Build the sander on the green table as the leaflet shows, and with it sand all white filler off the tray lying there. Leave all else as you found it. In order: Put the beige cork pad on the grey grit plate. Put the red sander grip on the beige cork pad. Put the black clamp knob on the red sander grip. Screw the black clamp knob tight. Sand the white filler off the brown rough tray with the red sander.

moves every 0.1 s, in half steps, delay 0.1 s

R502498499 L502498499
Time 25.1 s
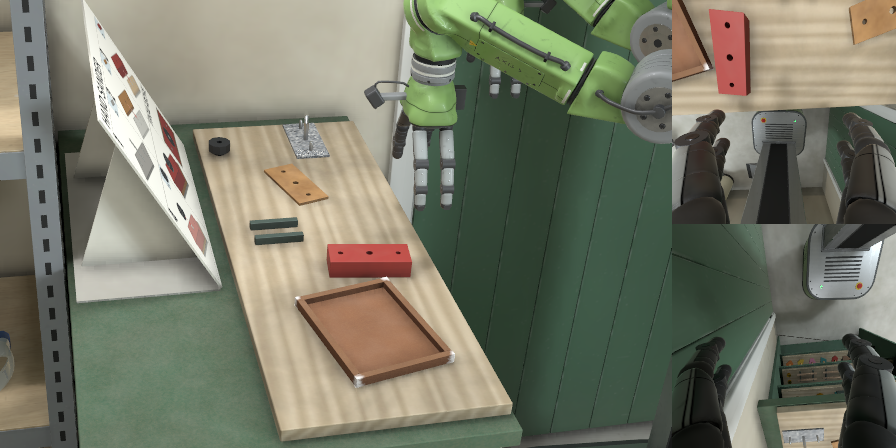C531 R580692691500600500516500401126t518426647i518574647m482574647r482426647e637654645 L543692595500600500485500599126t518574647i518426647m482426647r482574647e613644567

B504501502
B515504507
B529508514
B540512519
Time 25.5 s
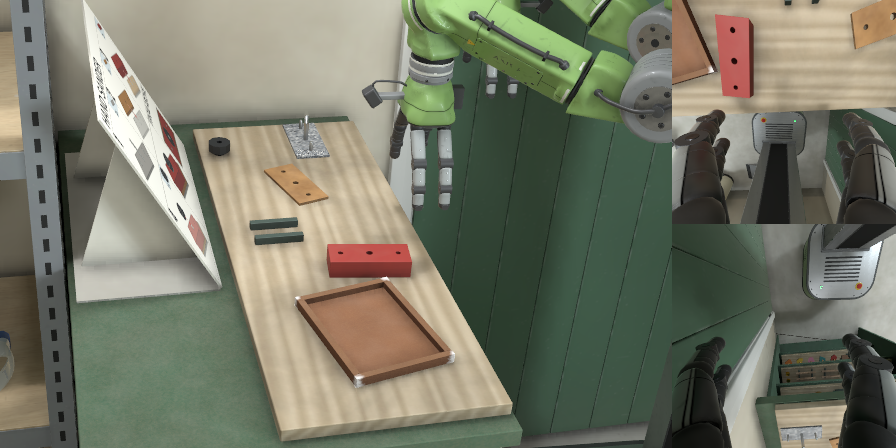C531 R577691689499600500517500401126t518426647i518574647m482574647r482426647e635654644 L541691593499600500483500599126t518574647i518426647m482426647r482574647e611644566

B544513521
B542512520
B533509516
B519506510
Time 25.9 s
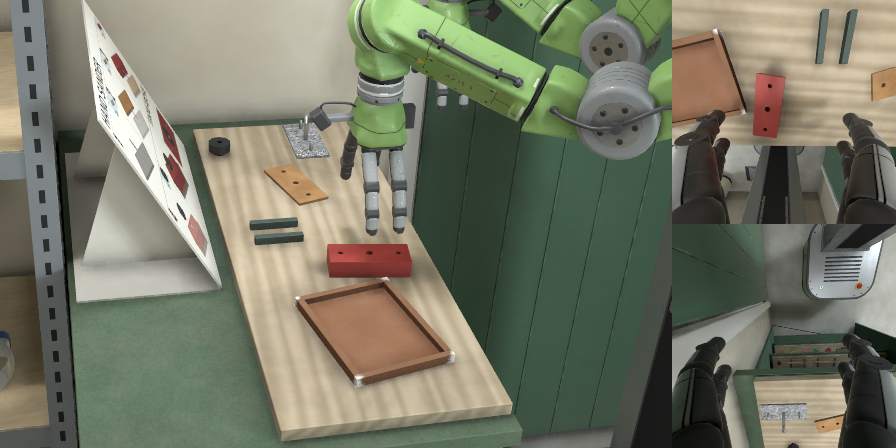C531 R553692675501600500523500403126t518426647i518574647m482574647r482426647e617654635 L523692577501600500478500597126t518574647i518426647m482426647r482574647e597644555

hold
hold
hold
hold
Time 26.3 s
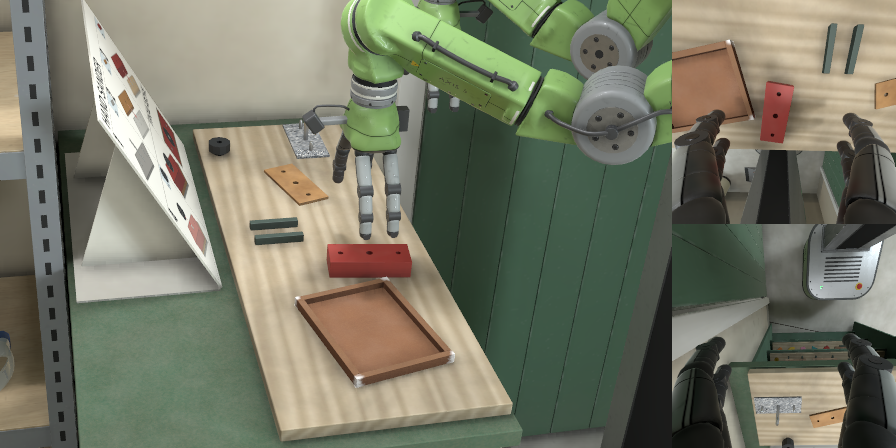C531 R552691673500600500523500403126t518426647i518574647m482574647r482426647e612653632 L523691575500600500476500597126t518574647i518426647m482426647r482574647e595644552

L489506494
hold
hold
hold
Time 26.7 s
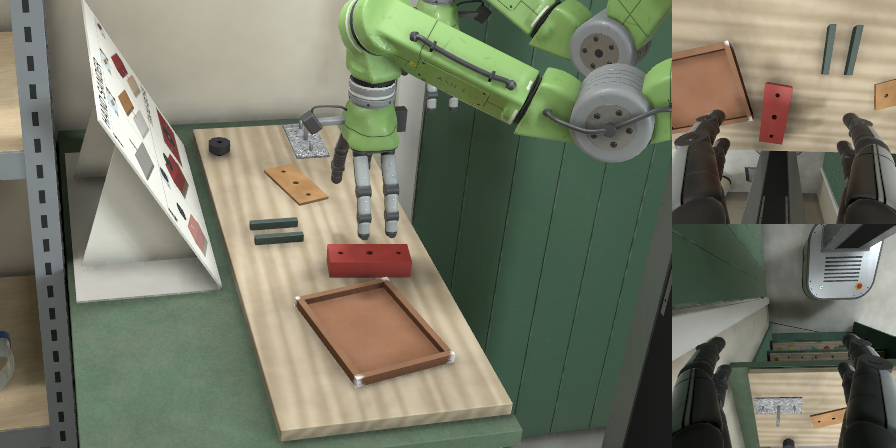C531 R551692673500600500524500403126t518426647i518574647m482574647r482426647e612654633 L521692575500600500477500597126t518574647i518426647m482426647r482574647e594644552

R509498500
hold
hold
R497498499
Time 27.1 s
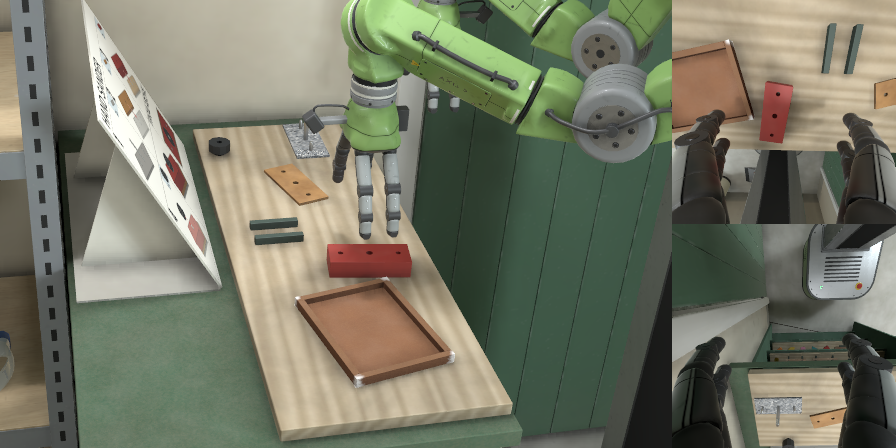C531 R552692673500600500523500403126t518426647i518574647m482574647r482426647e612654632 L522691575500600500477500597126t518574647i518426647m482426647r482574647e594644552

hold
hold
hold
hold
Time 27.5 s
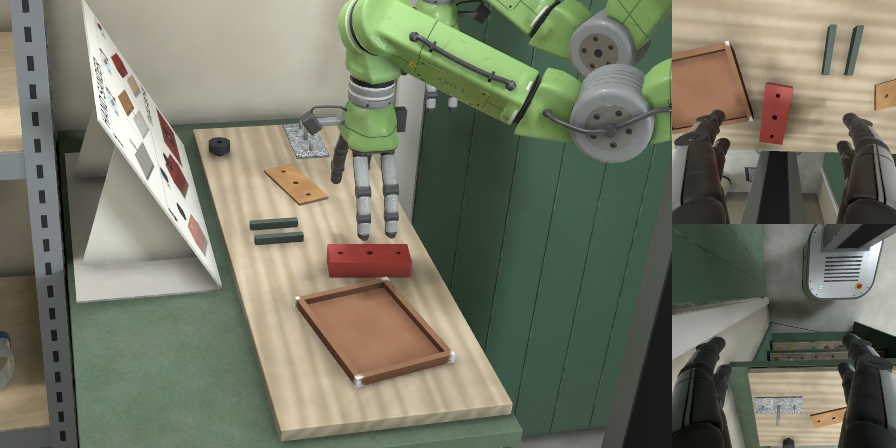C531 R551692673500600500524500403126t518426647i518574647m482574647r482426647e612654633 L522692575500600500476500597126t518574647i518426647m482426647r482574647e594644552

hold
hold
hold
R469500485500474500500t500503500i500498500m500498500r500502500 L505502467500472500500
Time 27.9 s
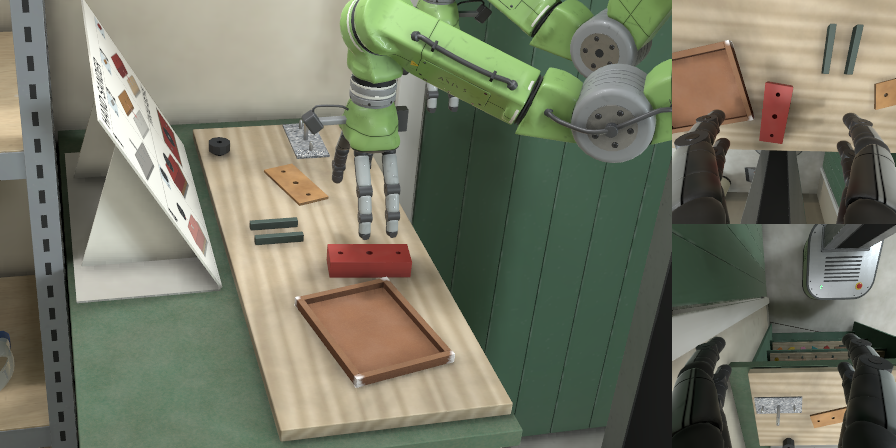C531 R551692673500600500524500403126t518426647i518574647m482574647r482426647e612654633 L522692575500600500477500597126t518574647i518426647m482426647r482574647e594644552

R436502474500448500500t500508500i500492500m500492500r500508500 L511502436500444500500
R418500469500436500500t500512500i500488500m500488500r500512500e456490529 L515504421500430500500
R420500468501434502500t500510500i500489500m500489500r500511500 L515504421500428500500
R422500467499434503500t500508500i500489500m500489500r500511500 L515506421500430500500
